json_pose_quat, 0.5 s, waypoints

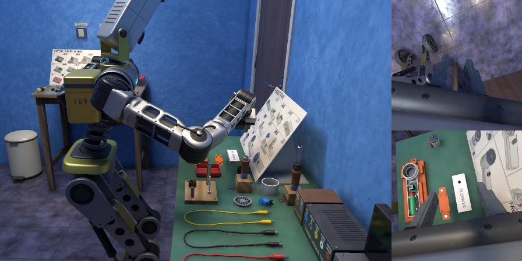R 494 7 143, 5 68 -73, 100 -8 0, 66. L -118 534 113, 0 0 -100, 65 76 0, 27. Base. Camera 217 -1203 570, 9 94 -33, 100 -9 2
{"right": {"position": [0.494, 0.007, 0.143], "rotation": [0.249, -0.686, -0.630, -0.267], "gripper": 0.066}, "left": {"position": [-0.118, 0.534, 0.113], "rotation": [0.002, 0.344, 0.939, 0.000], "gripper": 0.027}, "base": [0.000, 0.000, 0.000]}

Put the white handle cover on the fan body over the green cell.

{"right": {"position": [0.496, 0.034, 0.047], "rotation": [0.249, -0.684, -0.630, -0.271]}}
